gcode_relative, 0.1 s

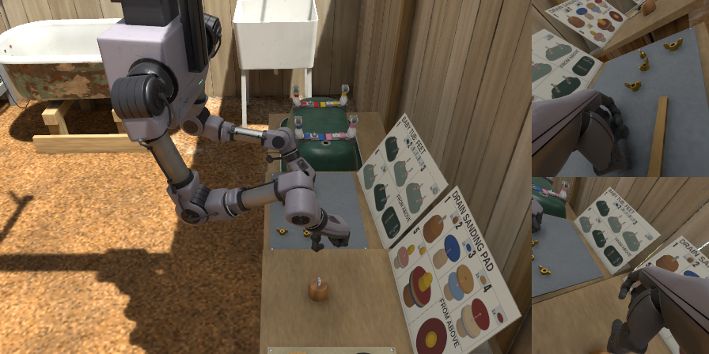R 495 -175 168, 0 0 -100, 76 66 0, 20, tips 15 22 108, 23 71 109, 5 44 74, -11 40 66, -27 38 59. L 353 238 -3, 0 0 -100, -83 55 0, 12, tips 16 -26 108, 22 -64 109, 5 -44 74, -11 -40 66, -27 -38 59. Base. Camera 550 -1112 1111, -19 77 -60, 98 22 -3

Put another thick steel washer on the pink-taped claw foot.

T1 G91 G1 X0.0 Y0.0 Z0.0 A0.0 B0.0 C0.0 S20.3
T2 G91 G1 X0.0 Y0.0 Z0.0 A0.0 B0.0 C0.0 S9.0
T2 M100 (thumb) 0.1 -1.4 0.3
T2 M100 (index) -0.1 1.2 0.5
